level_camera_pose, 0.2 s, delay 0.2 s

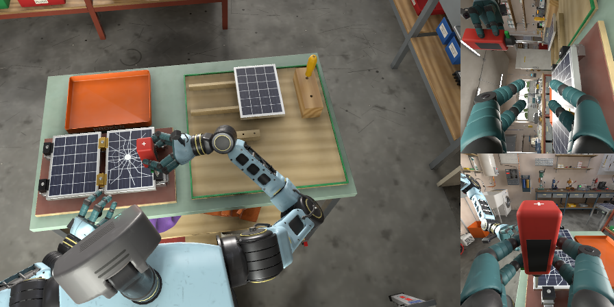R -223 967 477, -96 27 -10, -10 -1 99, 34, tips 19 -24 130, 19 26 131, -19 25 131, -19 -25 131. L -371 1096 390, 47 1 88, 3 100 -3, 36, tips 19 26 131, 19 -26 131, -19 -26 131, -19 26 131. Base. Camera 2145, 1 89 45, 100 -1 0
R444742369404527490490499599034t500500500i500500500m500500500r500500500 L407774348547501588503600497036t500500500i500500500m500500500r500500500 B500500500

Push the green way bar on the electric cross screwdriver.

R442746375407526524524497597020t500536481i500446458m500447458r500552461 L401781340526514596497599486036i500499499m500499499r500501499
